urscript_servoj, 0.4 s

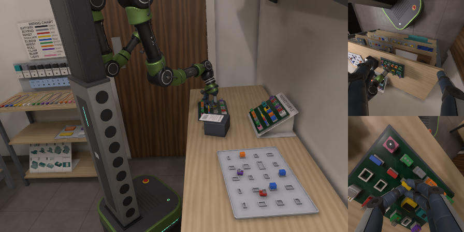R joints -5 6 82 -32 -91 -88, 492 -220 44, -5 14 -99, -5 99 14, 0, tips 0 -6 144, 12 7 146, -12 2 144. L joints 6 -3 130 0 -101 -132, 441 190 270, 0 -48 -88, 68 64 -36, 126, tips 0 75 145, 12 -74 147, -12 -74 147. Torso joints 754. Base. Camera -517 -1174 679, 54 71 -44, 76 -64 -10
servoj([-0.0959, 0.1087, 1.4226, -0.5557, -1.5885, -1.5387]) # right
rq_move(255) # right
set_thumb([0.000, -0.006, 0.144]) # right
set_index([0.012, 0.007, 0.146]) # right
set_middle([-0.012, 0.002, 0.144]) # right
servoj([0.0993, -0.0598, 2.2664, -0.0032, -1.7548, -2.2996]) # left
rq_move(0) # left
set_thumb([0.000, 0.075, 0.145]) # left
set_index([0.012, -0.074, 0.147]) # left
set_middle([-0.012, -0.074, 0.147]) # left
set_torso([0.754])
set_base([0.000, 0.000, 0.0000])

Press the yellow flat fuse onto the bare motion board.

servoj([-0.0955, 0.1149, 1.3870, -0.5554, -1.5643, -1.5245]) # right
set_thumb([0.000, 0.001, 0.141]) # right
set_index([0.012, -0.006, 0.140]) # right
set_middle([-0.012, -0.002, 0.142]) # right
servoj([0.0982, -0.0567, 2.2626, -0.0040, -1.7552, -2.2989]) # left
set_base([0.000, 0.000, -0.0001])
